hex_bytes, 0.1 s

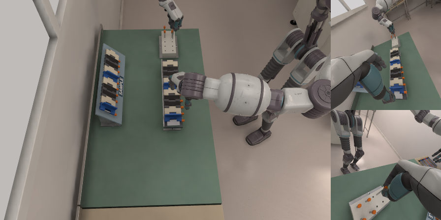R 58 1116 1234, -3 100 3, 62 4 -78, 0, tips 21 45 152, 24 71 154, 9 54 81. L 80 1012 700, 0 100 0, 39 0 -92, 94, tips 21 0 153, 30 -115 155, 6 -115 155. Base. Camera 1282, 1 85 53, 100 -1 0

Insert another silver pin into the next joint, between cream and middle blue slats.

7D48CB7E58A37E577EFFF800800800800800800800800800800800800800800800347800800800800800800800800800800800800
